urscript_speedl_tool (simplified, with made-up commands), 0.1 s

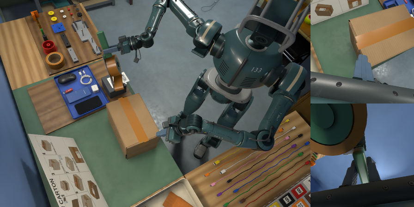R -147 905 792, -95 28 -17, 1 -49 -87, 22. L 125 1001 399, -57 82 8, 13 0 99, 0. Base. Camera 1268, 9 87 49, 99 -11 0

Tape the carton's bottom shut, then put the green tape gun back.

right: speedl(in_tool([0.029, -0.170, 0.069, 0.79, 0.26, 0.67]), a=5)
right: rq_move(254)
left: speedl(in_tool([0.000, 0.000, 0.000, 0.00, 0.00, 0.00]), a=5)
left: rq_move(255)
set_base([0.000, 0.000, 0.00])
